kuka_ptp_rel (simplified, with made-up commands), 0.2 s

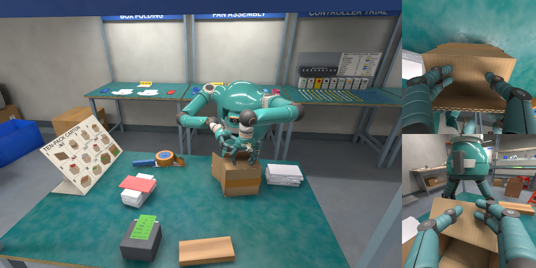R joints 93 26 -55 95 30 -32 128, 570 235 230, 47 87 -17, 88 -48 1, 21, tips 0 -20 146, 12 20 147, -12 16 145. L joints 117 68 -77 72 -76 98 -18, 593 289 185, -8 -5 -100, 66 -75 -2, 59, tips 0 39 146, 12 -37 147, -12 -38 146. Torso joints 376. Base. Camera 1373 611 765, -72 -52 -46, -58 81 -1

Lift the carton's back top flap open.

R: PTP_REL {A1 -4.48, A2 3.05, A3 2.06, A4 9.33, A5 -2.54, A6 -4.48, A7 1.20}
R: GRIP(23.2)
R: SET_middle({middle_x 0.0, middle_y 2.5, middle_z 1.1})
L: PTP_REL {A1 0.00, A2 0.04, A3 0.01, A4 0.06, A5 0.01, A6 0.00, A7 0.02}
L: GRIP(61.0)
